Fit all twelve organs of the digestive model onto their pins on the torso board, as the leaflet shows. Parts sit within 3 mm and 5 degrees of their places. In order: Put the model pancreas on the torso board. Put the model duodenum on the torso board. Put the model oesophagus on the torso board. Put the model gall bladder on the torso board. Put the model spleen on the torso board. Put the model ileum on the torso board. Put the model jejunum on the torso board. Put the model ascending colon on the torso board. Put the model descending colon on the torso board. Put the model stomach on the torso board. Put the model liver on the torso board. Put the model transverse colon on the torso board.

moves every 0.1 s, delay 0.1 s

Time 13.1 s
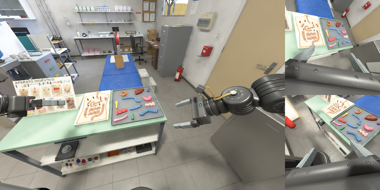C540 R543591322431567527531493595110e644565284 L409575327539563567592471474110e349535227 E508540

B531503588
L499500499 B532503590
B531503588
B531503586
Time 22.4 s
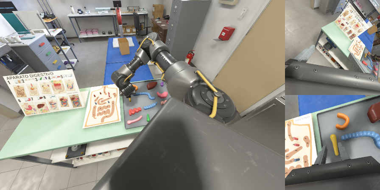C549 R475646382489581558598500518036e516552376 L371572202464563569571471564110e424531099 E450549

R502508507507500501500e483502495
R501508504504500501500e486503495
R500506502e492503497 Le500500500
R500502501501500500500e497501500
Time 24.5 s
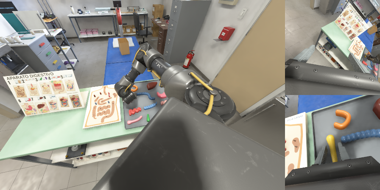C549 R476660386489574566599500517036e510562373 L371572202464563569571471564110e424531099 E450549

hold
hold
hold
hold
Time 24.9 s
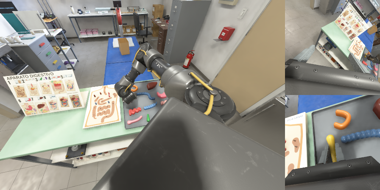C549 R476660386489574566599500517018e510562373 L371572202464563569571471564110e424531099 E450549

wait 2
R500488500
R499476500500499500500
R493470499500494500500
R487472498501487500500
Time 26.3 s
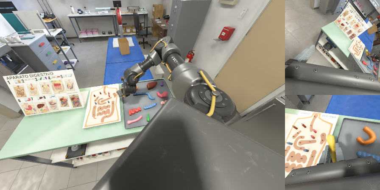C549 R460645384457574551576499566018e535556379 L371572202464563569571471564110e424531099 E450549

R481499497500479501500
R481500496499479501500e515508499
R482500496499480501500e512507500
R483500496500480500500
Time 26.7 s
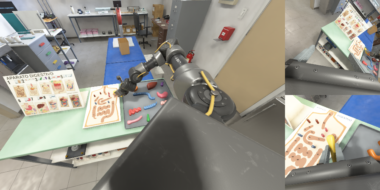C549 R452645383444575535553500585018e542558379 L371572202464563569571471564110e424532099 E450549

R482500496500480500500
R482500496500480500500
R483501495500481500500
R483500495500481500500
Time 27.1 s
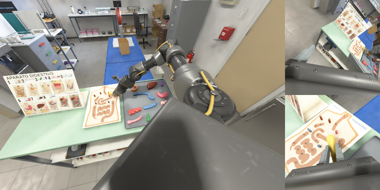C549 R444645381436574518527500596018e542559379 L371572202464563569571471564110e424531099 E450549

R483500496500480500500
R484500496500480500500
R484500496499481500500
R484499496499481500500
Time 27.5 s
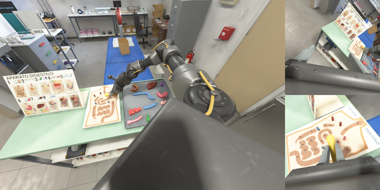C549 R437645379433575499498500600018e537559379 L371572202464563569571471564110e424531099 E450549

R484499496500481500500
R485500495500480500500
R484500495500480500500
R485501496500481500500
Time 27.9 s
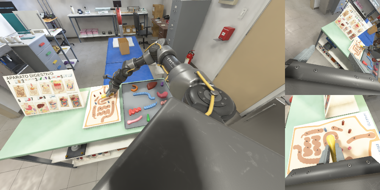C549 R430645377437575479470500595018e528559378 L371572202464563569571471564110e424531099 E450549

R487504497500484500500
R491507498500489500500
R495510498500494500500
R499512499
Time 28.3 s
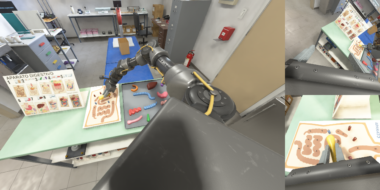C549 R426647376442575467451501587018e518560376 L371572202464563569571471564110e424531099 E450549

R500508500500499501500
R500503500
hold
hold
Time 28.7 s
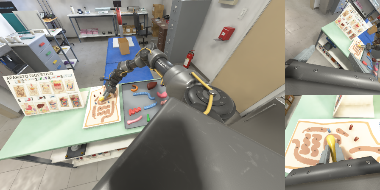C549 R425650376442574466449500586018e516563375 L371572202464563569571471564110e424531099 E450549

hold
R502500501501501499500
R503502501
R503504501
R501505500
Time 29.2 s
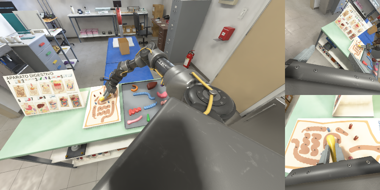C549 R426651376443575467450500587018e516562375 L371572202464563569571471564110e424531099 E450549

R500506500
R500506500
R500506500500501500500
R500505500
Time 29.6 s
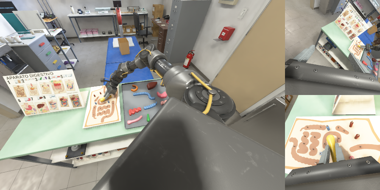C549 R426653376443575467450500587018e516564375 L371572202464563569571471564110e424531099 E450549

R500505499
R501506500
R501507501
R501507501
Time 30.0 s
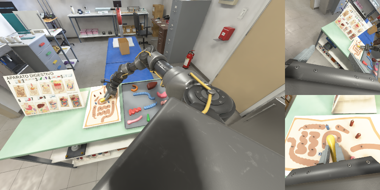C549 R426656376442575467451500587018e515566375 L371572202464563569571471564110e424531099 E450549

R501504501
hold
hold
R500501501500500500500
hold
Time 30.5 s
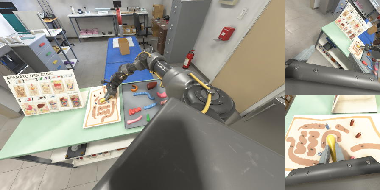C549 R426656376442574467451500587018e515567375 L371572203464563569571471564110e424531099 E450549

hold
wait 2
R500500500
hold
hold
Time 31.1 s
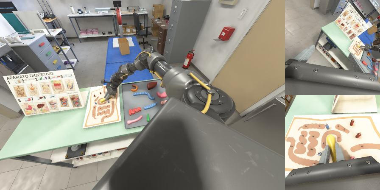C549 R426656376442574467451500587018e515567375 L371572202464563569571471564110e424531099 E450549

hold
R500500500500500500510
R500500500500500500505
hold
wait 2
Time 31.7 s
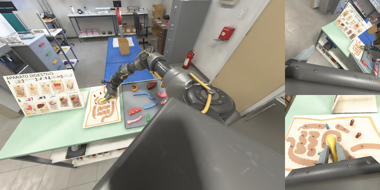C549 R426656376442574467451500587023e515567374 L371572202464563569571471564110e424531099 E450549

hold
R501490500
R503481502501501499500
R510474508502505497500
R519475514502510494500
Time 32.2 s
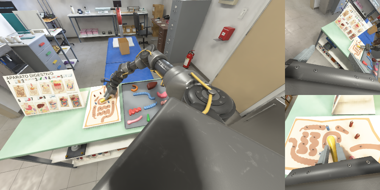C549 R426652376442575468451500587023e517564375 L371572202464563569571471564110e424531099 E450549

R525484519503514492500
R529495522503516491540
R531502522503516490540
R531502523503517490540e519496504
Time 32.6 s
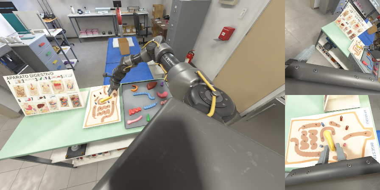C549 R436645384445582481468500595027e525555378 L371572202464563569571471564110e424531099 E450549

R531501522502517490540
R532501522501517490534
R531501522500517490500
R531502522500517490500
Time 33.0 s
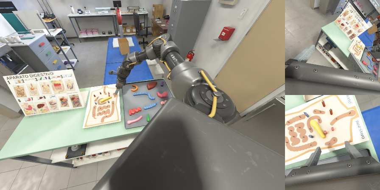C549 R449646393455589496492500600085e533553379 L371572202464563569571471564110e424531099 E450549

R532501521500517489500
R532501521499517489500
R532501520498517490500
R532501520498517490500
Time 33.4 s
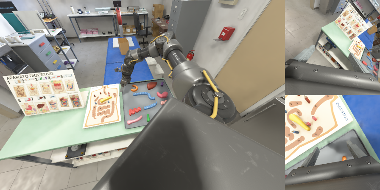C549 R462647402469595505517500599090e535551379 L371572202464563569571471564110e424531099 E450549

R531500520497517490500
R531501519496516491500
R526502515497514492500
R521505512497511493500
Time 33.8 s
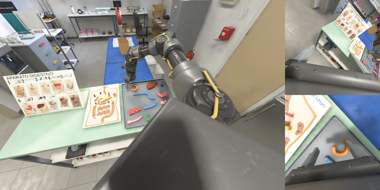C549 R475647410483598507541501591090e535550379 L371572202464563569571471564110e424531099 E450549

R513508509498507496500
R508511505499505498500
R504508502
R502503501
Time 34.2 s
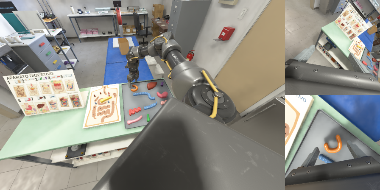C549 R482650414490599505552501586090e534552379 L371572202464563569571471564110e424531099 E450549

hold
R500500500
R500501499
R500505497500498499500
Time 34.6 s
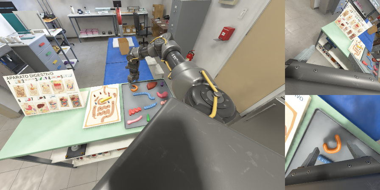C549 R482651414491599505552500585090e533552379 L371572202464563569571471564110e424531099 E450549

R501510495
R501514496500498500500
R501516498500499500500
R500514500
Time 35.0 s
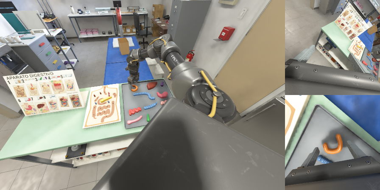C549 R483655413491599505550500587090e533554379 L371572202464563569571471564110e424531099 E450549

R500513500
R500510500
R500508500
R500505500
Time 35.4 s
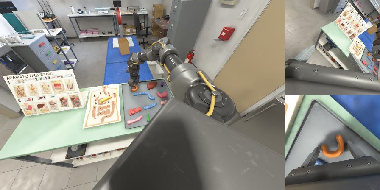C549 R483660413491599505550500587090e532558379 L371572202464563569571471564110e424531099 E450549

hold
hold
R500499500500500500460
R500499500500500500460
R500500500500500500460
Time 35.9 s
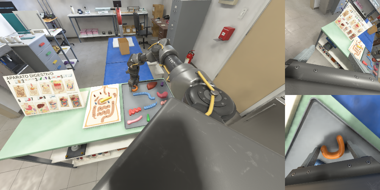C549 R483661413491599505550500587090e531559379 L371572202464563569571471564110e424531099 E450549

R501500500500500500460
R501500500500500500460
R500500500500500500490
R500500500500500500490
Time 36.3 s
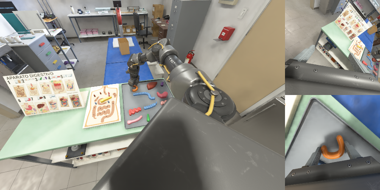C549 R483661413491599505550500587073e531559379 L371572202464563569571471564110e424531099 E450549

R500500500500500500490
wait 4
R500489500
R499477499500501500500
R494469496500506500500
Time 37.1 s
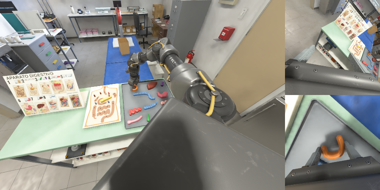C549 R483658413491599505550500587073e532558378 L371572202464563569571471564110e424531099 E450549

R488469492500512500500
R484478490500517500500
R482488489499519500500
R481496489500519499500
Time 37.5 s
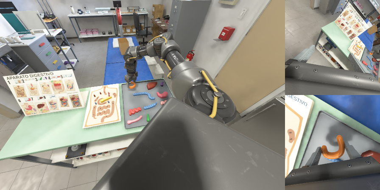C549 R478648410492599507565500576073e532552379 L371572202464563569571471564110e424531099 E450549

R481498488500519499500
R482499488500519500500
R482500488500519500500
R481500488500519500500
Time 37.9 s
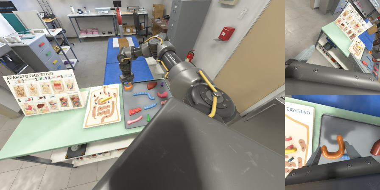C549 R470647405494599509584500555073e526552378 L371572202464563569571471564110e424531099 E450549

R482500488500519500500
R482500489500519500500
R482500489500519500500
R482500488500518500500
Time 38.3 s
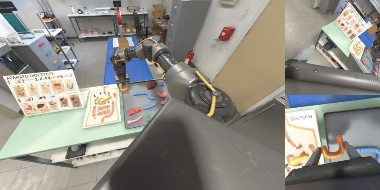C549 R462647400497599510596500529073e519554376 L371572202464563569571471564110e424531099 E450549

R482500488500518500500
R482500488500519500500
R482500488500519500500e479501492
R482499488500519500500e476496492
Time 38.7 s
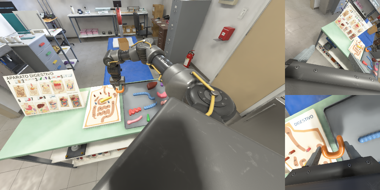C549 R455647395500599510600500502073e510556374 L371572202464563569571471564110e424531099 E450549

R482499488500519500500e476496491
R482500488500519500500e476497490
R482500488500519500500e476497489
R482499488500519500500e478500488
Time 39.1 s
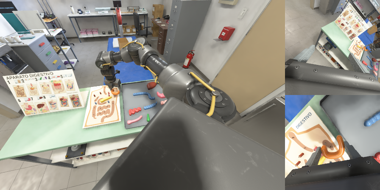C549 R447647390503599510597500474073e501555370 L371572202464563569571471564110e424531099 E450549

R482499488500519500500e477498487
R482500488500519500500
R481499488500519500500
R482500488500519500500e477502485
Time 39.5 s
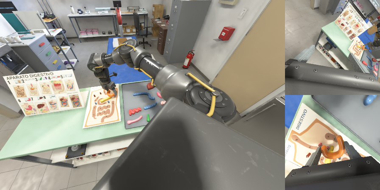C549 R439647385505599509586500448073e491555364 L371572202464563569571471564110e424531099 E450549

R482500488500519500500e477499483
R482500488500519500500
R482499488500519500500
R482500488500519500500
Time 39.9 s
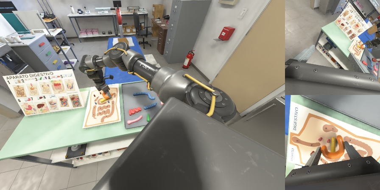C549 R431647380507600507568500427073e481556357 L371572202464563569571471564110e424531099 E450549

R482500487500519500500e478505477
R482501487501519500500e477507475
R482501489501518500500e476507472
R486504490500515500500e478511473
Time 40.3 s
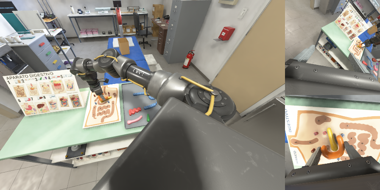C549 R424647375509599505545500411073e471559348 L371572202464563569571471564110e424531099 E450549

R489506493500511500500e481513475
R494510496500506500500e487514482
R497511499
R499508500
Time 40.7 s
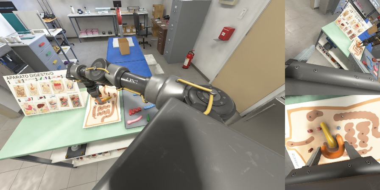C549 R420650372510599503532500405073e464564338 L371572202464563569571471564110e424531099 E450549

hold
hold
R500500500500501500500
hold
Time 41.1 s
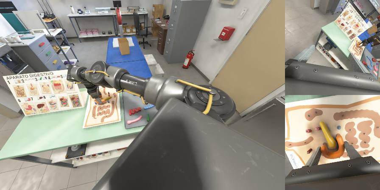C549 R420652372510599504532500405073e463566336 L371572202464563569571471564110e424531099 E450549

hold
hold
R501502500
R501504501
R501506501
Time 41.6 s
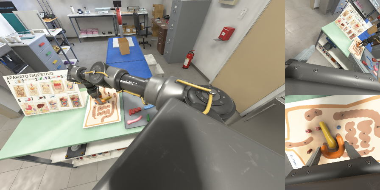C549 R420652372510599503531500405073e463566336 L371572202464563569571471564110e424531099 E450549

R501506501
R501506500
R500506500
R500505500
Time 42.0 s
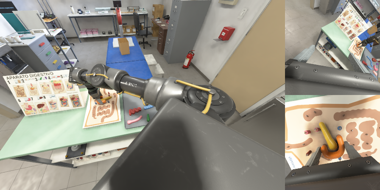C549 R420655372510599503531500405073e463568335 L371572202464563569571471564110e424531099 E450549

R500505500
R500506500
R500506500
R500504501
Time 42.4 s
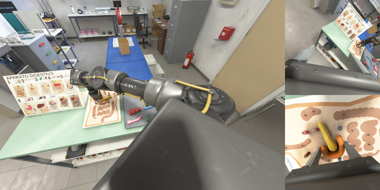C549 R420657372510599503531500405073e463570334 L371572202464563569571471564110e424531099 E450549

R500502500
hold
hold
hold
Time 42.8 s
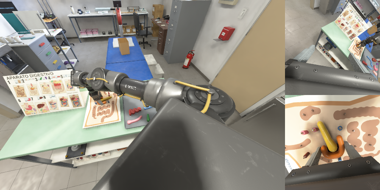C549 R420658372510599503531500405073e463571334 L371572202464563569571471564110e424531099 E450549

R500500500
hold
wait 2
R500500500500500500510
R500500500500500500505
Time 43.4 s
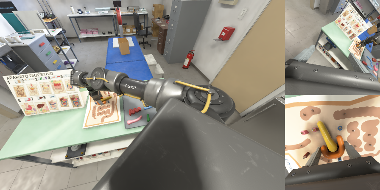C549 R420658372510599503531500405073e463571334 L371572202464563569571471564110e424531099 E450549

hold
hold
hold
hold
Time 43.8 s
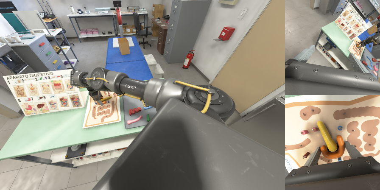C549 R420658372510599503531500405078e463571334 L371572202464563569571471564110e424531099 E450549

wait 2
R500490501
R502480500e504480513
R507474498500494499500e512468526
R511476495500487497500e516465528
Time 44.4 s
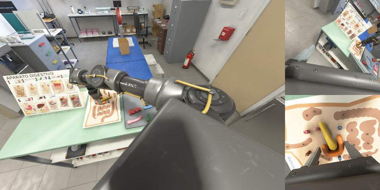C549 R420654372510599504531500405078e464567336 L371572202464563569571471564110e424531099 E450549

R514483493501483496500
R516493492502482496460
R516498492502481496460
R516500493502481496460
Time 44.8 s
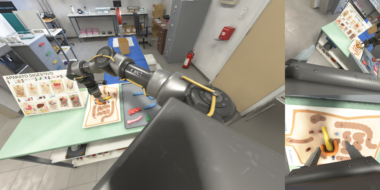C549 R425647370513599508551500414078e470555347 L371571202464563569571471564110e424531099 E450549

R516500493503481496500
R516499493503481497471
R516500492503481497500
R515500492503481497500
